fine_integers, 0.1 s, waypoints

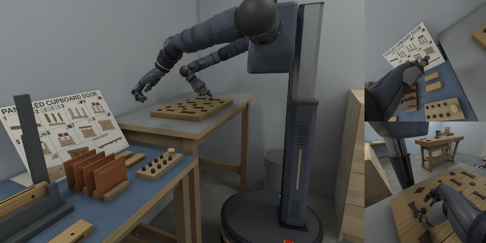R 359 -201 904, -56 -24 -79, -41 91 1, 21, tips 15 22 124, 15 72 126, 6 43 73, -10 40 65, -21 39 59. L 467 385 973, 0 0 -100, -100 0 0, 0, tips 64 -96 80, 23 -81 105, 5 -84 111, -13 -78 106, -32 -69 91. Base. Camera 92 1173 1133, 30 -91 -27, -95 -30 -5
35907,-20081,90368,5290,-24314,1619,2125,1503,2153,12428,1537,7211,12552,627,4346,7335,-979,4006,6532,-2092,3907,5930,46674,38492,97259,-22177,22206,16,0,6417,-9604,7968,2325,-8065,10481,451,-8416,11084,-1340,-7800,10594,-3150,-6855,9109,0,0,0

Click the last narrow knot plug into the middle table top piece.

35897,-20079,89908,5290,-24318,1618,1970,1506,2305,12429,1519,6937,12553,627,4346,7435,-961,4050,6506,-2129,3973,5892,46732,38423,97170,-22176,22206,16,0,6364,-9650,7920,2327,-8052,10478,448,-8421,11078,-1340,-7787,10590,-3160,-6920,9172,-13,1,-1
